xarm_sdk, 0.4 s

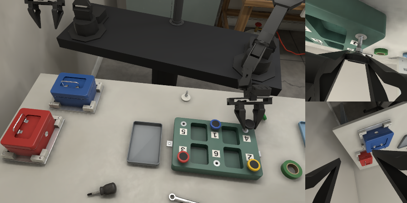R 395 -413 234, 53 13 -84, -16 99 6, 66. L 510 437 81, 76 27 -58, -33 94 1, 36. Camera 1025 224 748, -60 -18 -78, -31 95 2
right.set_servo_cartesian([395.1, -413.1, 233.7, 176.2, 33.0, -172.7])
right.set_gripper_position(850)
left.set_servo_cartesian([510.4, 437.4, 81.1, 178.8, 54.3, -161.7])
left.set_gripper_position(460)

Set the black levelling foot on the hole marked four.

right.set_servo_cartesian([394.5, -413.1, 234.0, 176.2, 32.9, -172.7])
left.set_servo_cartesian([510.7, 436.5, 81.0, 178.9, 54.8, -168.1])
left.set_gripper_position(331)
